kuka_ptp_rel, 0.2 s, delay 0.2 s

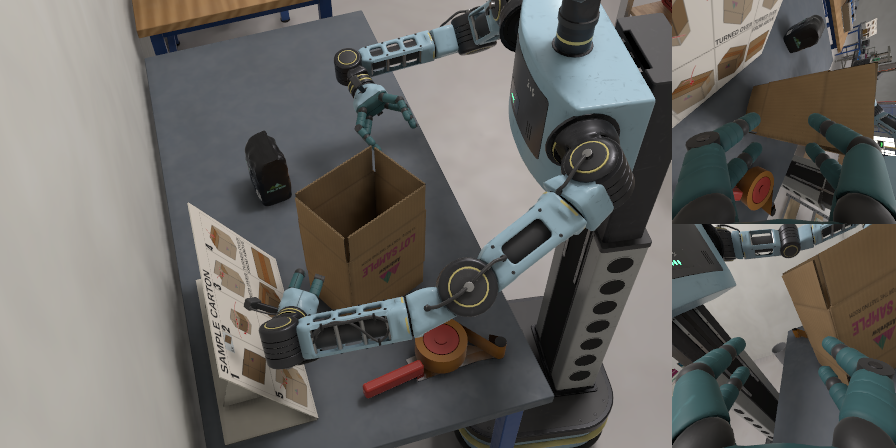R joints 3 44 -10 91 125 -100 21, 343 -194 1031, -32 94 -13, 87 24 -42, 79, tips 19 -48 131, 19 48 131, -19 48 132, -19 -48 131. L joints 63 30 -51 35 110 -97 63, 566 204 1026, -17 -80 -58, -37 -49 79, 49, tips 19 33 131, 19 -32 131, -19 -33 131, -19 33 131. Torso joints 809. Base. Camera 506 1008 2192, -1 -64 -77, -99 10 -7

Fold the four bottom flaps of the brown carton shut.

R: PTP_REL {A1 1.23, A2 4.46, A3 -1.80, A4 3.22, A5 1.17, A6 -0.14, A7 -11.69}
R: GRIP(79.4)
L: PTP_REL {A1 2.67, A2 -0.01, A3 -2.77, A4 5.37, A5 -4.19, A6 0.38, A7 2.07}
L: GRIP(49.4)
